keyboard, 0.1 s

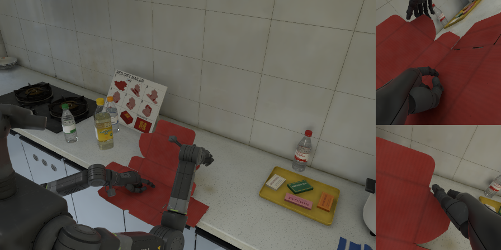R 56 781 992, -17 93 33, 65 -14 75, 0, tips 65 96 80, 24 82 105, 5 84 111, -13 79 106, -31 69 91. L -178 915 949, 29 94 16, -82 33 -46, 0, tips 33 -78 95, 29 -113 120, 5 -40 64, -10 -38 58, -22 -38 54. Base. Camera 1702, 2 51 86, 100 -4 0

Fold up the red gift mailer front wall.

R> a9 r5 s16 index 0 -1 1 L> index 0 1 0
